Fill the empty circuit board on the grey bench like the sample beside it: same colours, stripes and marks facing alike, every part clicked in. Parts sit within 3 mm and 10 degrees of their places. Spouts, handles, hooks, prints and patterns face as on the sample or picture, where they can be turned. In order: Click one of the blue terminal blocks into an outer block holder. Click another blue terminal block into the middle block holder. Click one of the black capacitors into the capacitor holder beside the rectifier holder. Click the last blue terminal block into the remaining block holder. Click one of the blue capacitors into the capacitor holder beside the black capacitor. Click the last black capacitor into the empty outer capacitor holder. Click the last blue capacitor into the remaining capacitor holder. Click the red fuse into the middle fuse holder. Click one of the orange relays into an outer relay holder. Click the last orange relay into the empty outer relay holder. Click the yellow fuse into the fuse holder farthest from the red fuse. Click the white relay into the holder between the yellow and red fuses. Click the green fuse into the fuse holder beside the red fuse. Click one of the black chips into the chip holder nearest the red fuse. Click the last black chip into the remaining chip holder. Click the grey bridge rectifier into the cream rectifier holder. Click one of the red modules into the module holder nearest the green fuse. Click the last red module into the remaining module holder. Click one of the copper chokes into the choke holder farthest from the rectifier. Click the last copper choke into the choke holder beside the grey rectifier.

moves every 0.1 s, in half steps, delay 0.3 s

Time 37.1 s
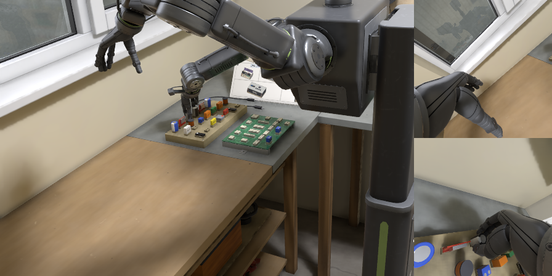C527 R470688675500600500476500597017t512523604i520552606m505553605r491533555l482533549e547615651 L444598549500600500586500450080t513510603i518411604m503410605r489410602l476412586e494547468

R528442495500456500500r500500498l500500498e556456563
R546442493500426500500t501508498r500500498l500500498
R563452490500404500500t501509498m500497499r500500498
R571468489499392502500t501510498i499494498m500496499r500501498l501501498
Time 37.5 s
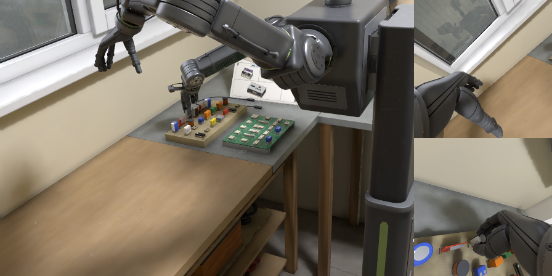C527 R470684675500600500472500596017t512523604i520552606m505553605r491533552l482533547e548613652 L443599549500600500586500450080t513510603i518411604m503410605r489410602l476412586e494547468

R574482486499386502500t501511498r500501498e617464562
R574490486497382500500l500501498
R575496484498382499500t501511497r500501499
R572496484498384499500
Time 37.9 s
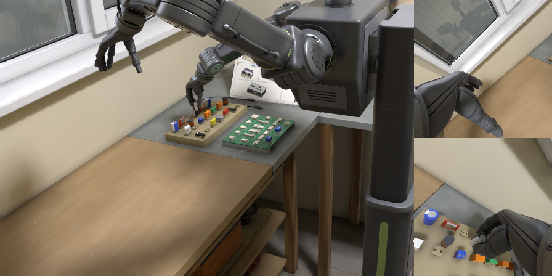C527 R479677674500600500429500571017t512523604i520552606m505553605r492534549l482534544e564606666 L444598549500600500586500450080t513510603i518411604m503410605r489410602l476412586e494547468

R568496489499390502500
R565496491498394503500
R563496490498392503500i499493498r500501499l500501500
R564494489498388503500
